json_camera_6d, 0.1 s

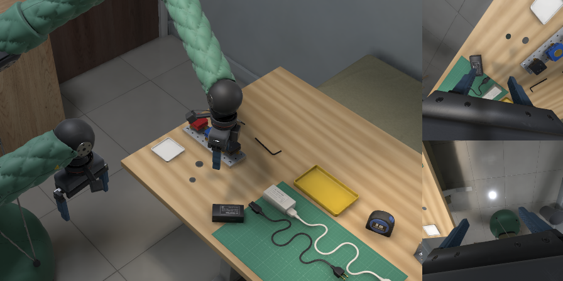R -302 144 1364, -4 71 70, -64 52 -56, 110. L 27 41 1565, -4 72 69, 31 -65 69, 70. Camera 1310, 4 -71 -70
{"right": {"position": [-0.302, 0.144, 1.364], "rotation": [0.765, 0.475, -0.435, -0.643, 0.520, -0.562], "gripper": 0.110}, "left": {"position": [0.027, 0.041, 1.565], "rotation": [-0.951, -0.238, 0.197, 0.307, -0.653, 0.693], "gripper": 0.070}}

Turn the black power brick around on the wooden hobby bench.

{"right": {"position": [-0.301, 0.143, 1.364], "rotation": [0.765, 0.475, -0.434, -0.642, 0.520, -0.563], "gripper": 0.110}, "left": {"position": [0.037, 0.074, 1.561], "rotation": [-0.968, -0.192, 0.160, 0.248, -0.660, 0.709], "gripper": 0.070}}
